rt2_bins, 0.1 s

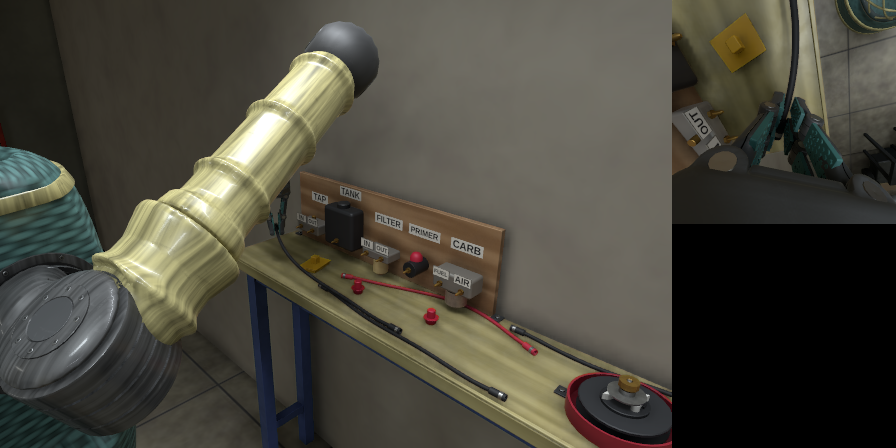R 778 138 103, 0 0 -100, -68 73 0, 12. Camera -135 -634 565, 79 50 -36, 53 -85 -2

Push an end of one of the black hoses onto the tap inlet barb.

0 131 128 137 129 129 114 255
